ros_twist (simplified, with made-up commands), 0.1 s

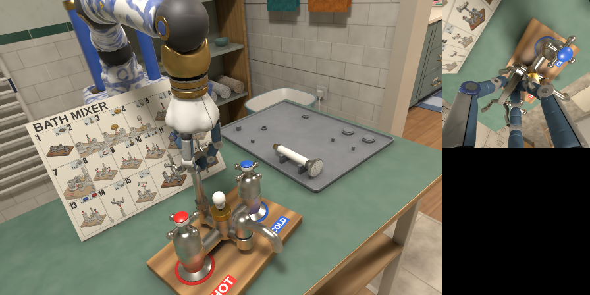R 656 -58 195, -10 -4 -99, 97 21 -11, 13, tips 0 -27 146, 6 2 145, -9 4 145. Base. Camera 1070 -242 498, -74 43 -52, 56 81 -13

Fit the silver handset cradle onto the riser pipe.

twist: {linear: {x: 0.002, y: -0.002, z: -0.006}, angular: {x: 0.00, y: 0.00, z: 0.00}}
gripper: {position: 0.000}
thumb: {thumb_x: 0.000, thumb_y: 0.000, thumb_z: 0.000}
index: {index_x: 0.000, index_y: 0.000, index_z: 0.000}
middle: {middle_x: 0.000, middle_y: 0.000, middle_z: 0.000}
cmd_vel: {linear: {x: 0.000, y: 0.000}, angular: {z: 0.00}}
